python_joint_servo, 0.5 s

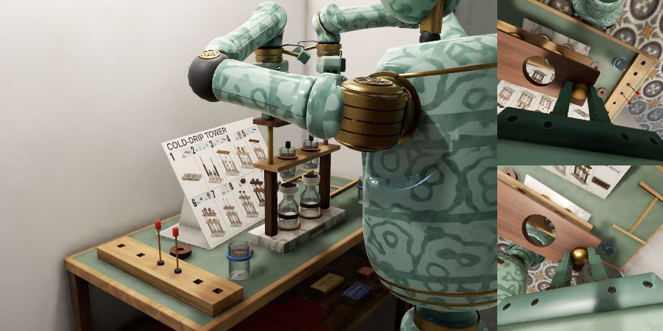R joints 144 47 -123 108 150 -101 39, 452 -247 349, 1 0 -100, 68 -73 0, 27. L joints 105 10 -73 89 149 -138 -38, 455 4 350, 0 -1 -100, -15 99 -1, 27. Torso joints 301. Base. Camera -297 960 564, 63 -73 -27, -76 -65 -2
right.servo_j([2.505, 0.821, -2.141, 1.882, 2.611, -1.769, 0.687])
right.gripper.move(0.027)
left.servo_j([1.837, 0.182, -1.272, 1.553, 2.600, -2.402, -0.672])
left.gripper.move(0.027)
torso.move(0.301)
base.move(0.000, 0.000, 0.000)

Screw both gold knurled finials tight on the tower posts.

right.servo_j([2.511, 0.817, -2.152, 1.880, 2.611, -1.755, 1.759])
right.gripper.move(0.000)
left.servo_j([1.829, 0.182, -1.271, 1.562, 2.586, -2.403, -1.759])
left.gripper.move(0.017)
